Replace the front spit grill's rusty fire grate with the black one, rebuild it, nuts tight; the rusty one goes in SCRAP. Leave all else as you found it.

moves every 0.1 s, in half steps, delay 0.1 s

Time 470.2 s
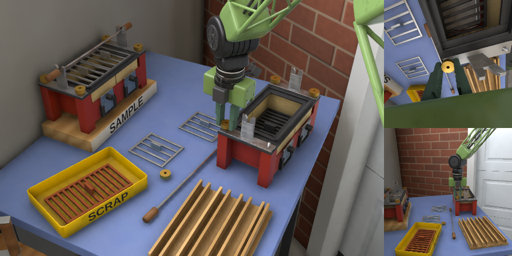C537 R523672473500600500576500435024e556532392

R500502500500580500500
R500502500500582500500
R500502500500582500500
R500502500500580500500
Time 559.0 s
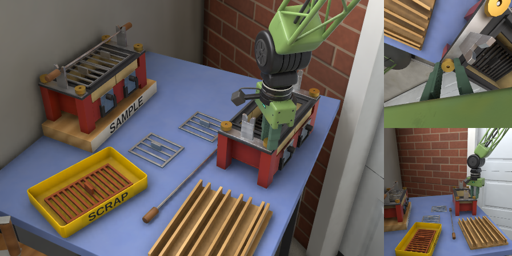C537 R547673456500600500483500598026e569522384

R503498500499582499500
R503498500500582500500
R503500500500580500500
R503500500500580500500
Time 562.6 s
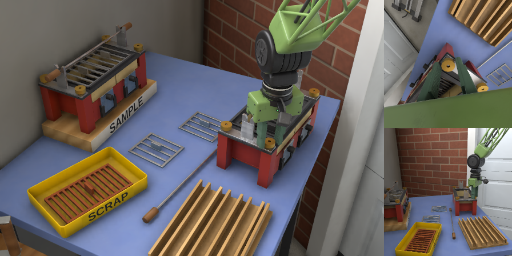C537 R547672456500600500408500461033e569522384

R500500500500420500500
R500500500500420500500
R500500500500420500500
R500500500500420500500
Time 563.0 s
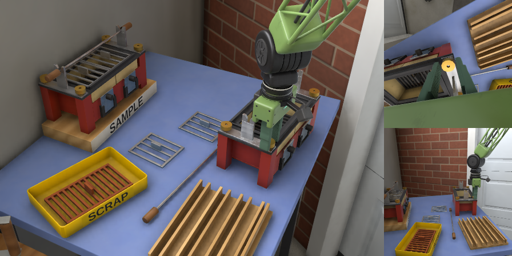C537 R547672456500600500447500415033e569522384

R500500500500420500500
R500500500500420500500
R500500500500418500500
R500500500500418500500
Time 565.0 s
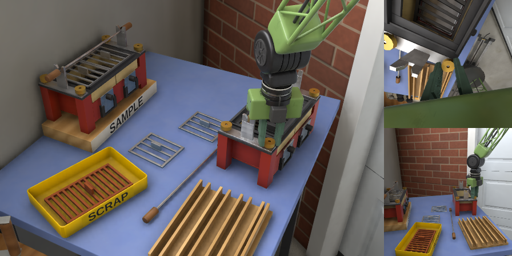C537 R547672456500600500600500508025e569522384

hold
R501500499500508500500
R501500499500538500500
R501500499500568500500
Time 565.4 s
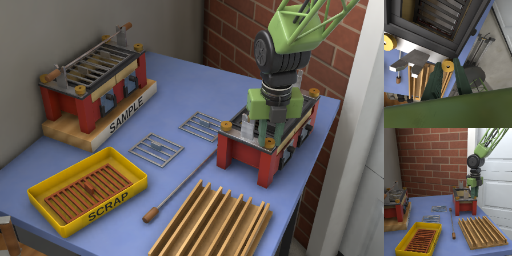C537 R547673456500600500600500506024e569522384

R500500500500580500500
R500500500500582500500
R500500500500582500500
R500500500500580500500
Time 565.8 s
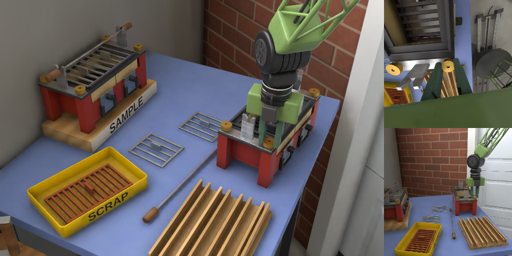C537 R547673456500600500591500459024e569522384

R500500500500580500500
R500500500500580500500
R500500500500580500500
R500500500500582500500
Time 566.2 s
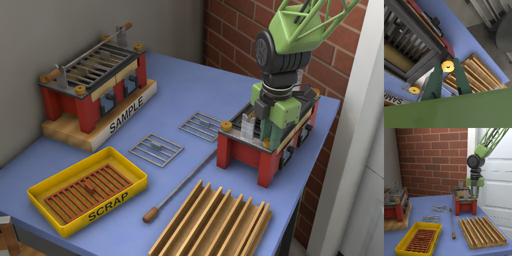C537 R547673456500600500550500414024e569522384

R500500500500582500500
R500500500500580500500
R499500501500580500500
R499500501500580500500
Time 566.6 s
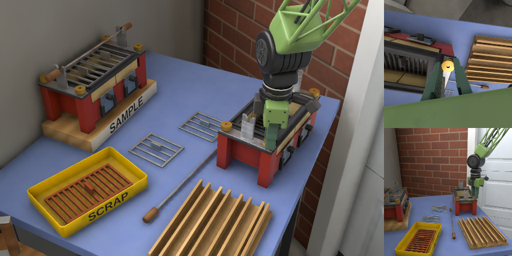C537 R547673456500600500483500401024e569522384

R499500501500580500500
R499500501500580500500
R500500503500580500500
R500500503500580500500
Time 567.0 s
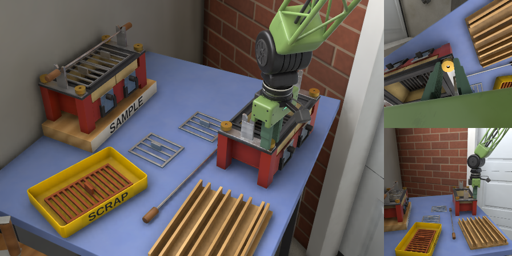C537 R547673456500600500429500429024e569522384

R500500503500582500500
R500500503500582500500
R500500503500580500500
R500500503499580499500
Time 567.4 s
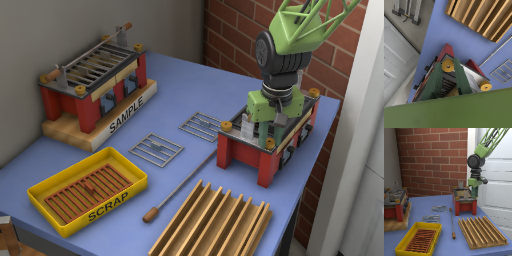C537 R547673456500600500401500484024e569522384

R500500503499580499500
R500500503500580500500
R501500501501580499500
R503500503501580499500
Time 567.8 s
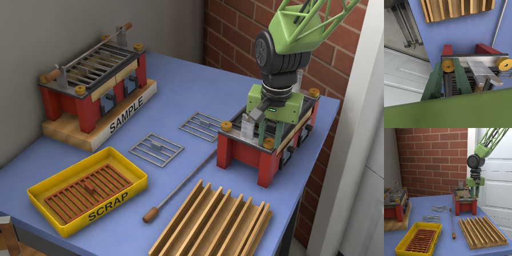C537 R547673456500600499410500544024e569522384

R501500501501582499500
R501500501501582499500
R501500501500580500500
R503500503500580500500
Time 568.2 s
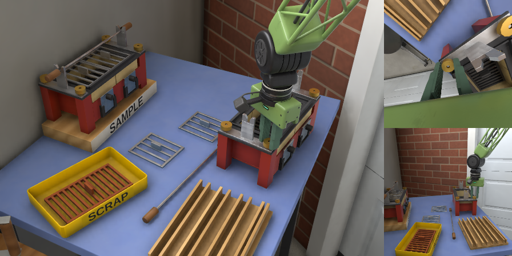C537 R547673456500600500446500584024e569522384

R503500503500580500500
R501500501500580500500
R501500501501580499500
R503500500500580500500
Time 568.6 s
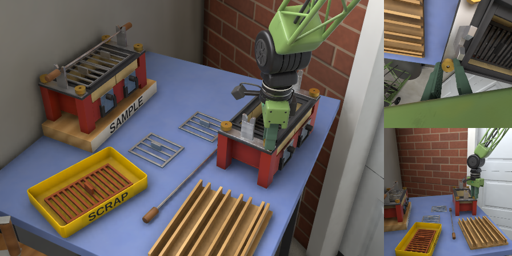C537 R547673456500600500512500599024e569522384

R503500500500582500500
R503500500499582499500
R503500500499580499500
R503500500499566499500
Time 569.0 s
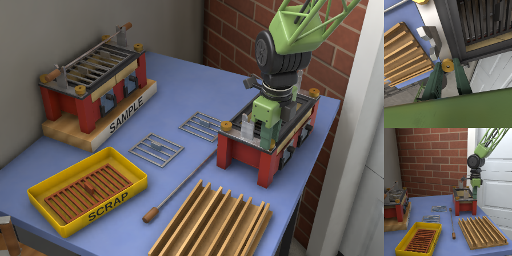C537 R547673456499600500562500579024e569522384

R503500500499536499500
hold
hold
R503500500500500500510
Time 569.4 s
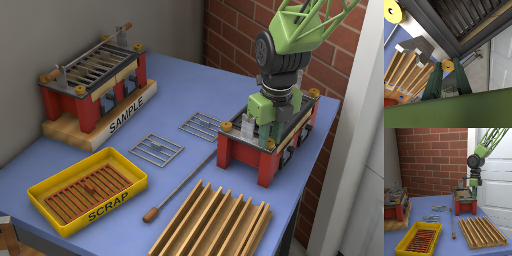C537 R547673456500600500587500549024e569522384

R503500500500500500509
hold
R500500500
R500500500500496500500
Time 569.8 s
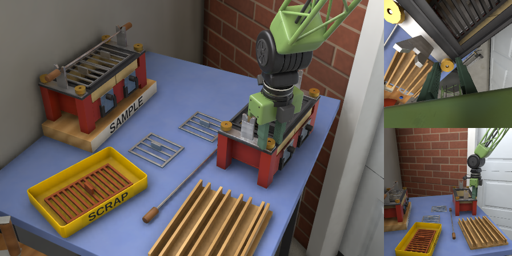C537 R547673456499600500587500549034e569522384

R499500499500470500500
R500500500500440500500
R500500500500424500500
R500500500500420500500
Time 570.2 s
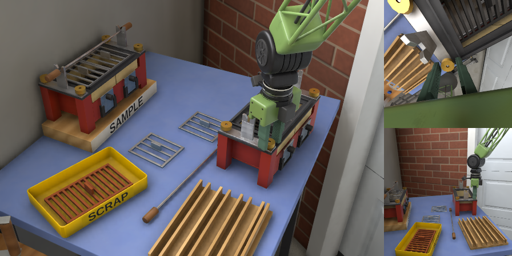C537 R547673456500600500574500567034e569522384

R500500500500420500500
R500500500500420500500
R500500500500420500500
R500500500500420500500
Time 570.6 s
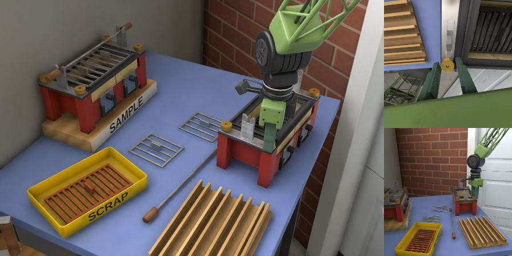C537 R547673456500600500529500596034e569522384

R500500500500422500500
R500500500500422500500
R500500500500420500500
R500500500500420500500
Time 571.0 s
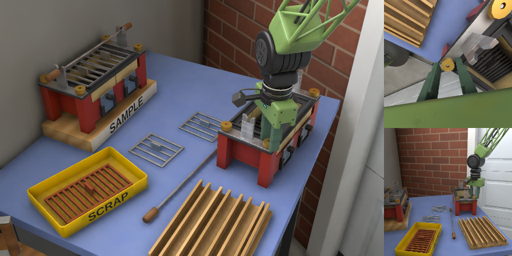C537 R547673456500600500462500592034e569522384

R500500500500420500500
R500500500500420500500
R500500500500420500500
R500500500500420500500
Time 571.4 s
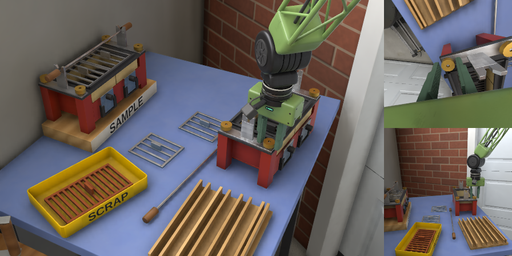C537 R547673456500600500415500553034e569522384

R500500500500420500500
R500500500500420500500
R500500500500420500500
R500500500500422500500
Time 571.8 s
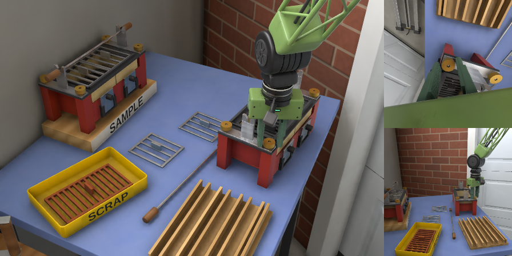C537 R547673456500600500400500502034e569522384

R500500500500422500500
R500500500500430500500
R500500500500460500500
hold
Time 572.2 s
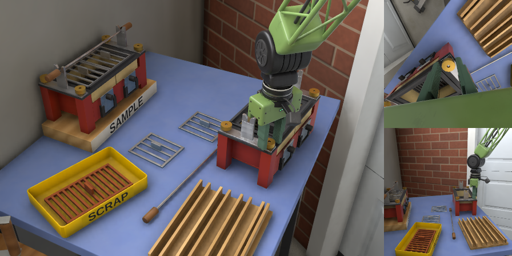C537 R547673456500600500419500441034e569522384

hold
R500500500500500500466
hold
hold
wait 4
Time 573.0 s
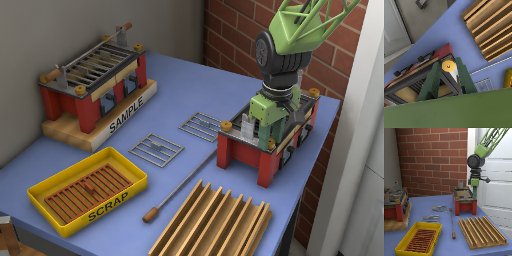C537 R547673456500600500423500437031e569522384

hold
hold
hold
R501498501500510500500
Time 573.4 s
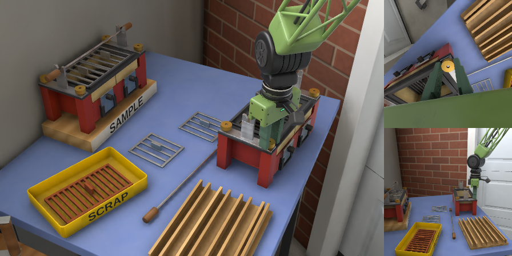C537 R547673456500600500423500437026e569522384

R501498501500540500500
R501498501500568500500
R501498501500580500500
R501498501500580500500
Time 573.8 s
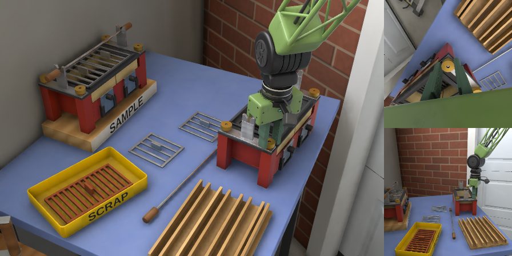C537 R547673456500600500408500460025e569522384

R501498501500580500500
R501498501500582500500
R501498501500582500500
R501498501500582500500
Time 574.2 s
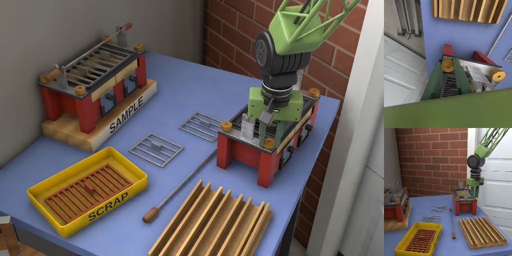C537 R547673456500600500402500519024e569522384

R501498501500584500500
R501498501500584500500
R500498500500584500500
R500500500499584499500
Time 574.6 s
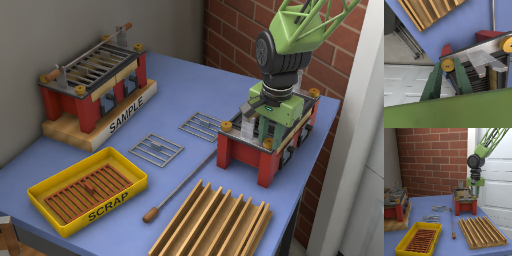C537 R547673456500600500430500571027e569522384

R500500500499582499500
R500500500500558500500
hold
R499500501500506500500
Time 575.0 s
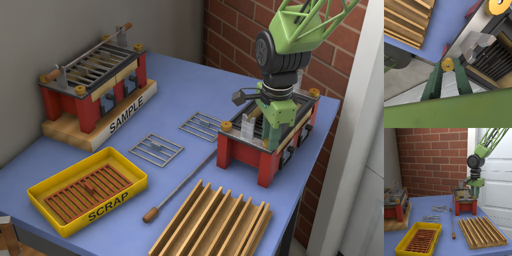C537 R547673456500600499477501597025e569522384

hold
R500500500500504500500
R500500500500528500500
R500500500500560500500
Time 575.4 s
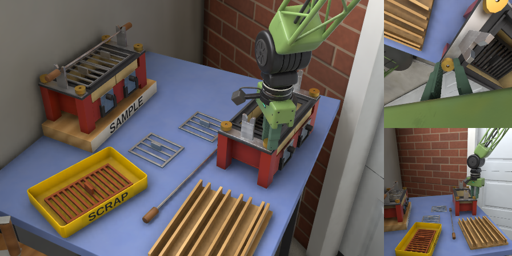C537 R547673456500600499481501598025e569522384

R499500501500572500500
R499500501501548499500
R500500500501518499500
hold
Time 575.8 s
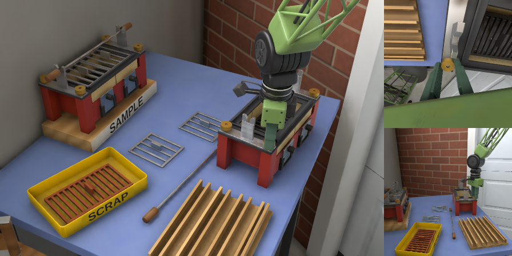C537 R547673456500600500520500598026e569522384

hold
R501500501500500500510
R501500501500500500507
R500500500
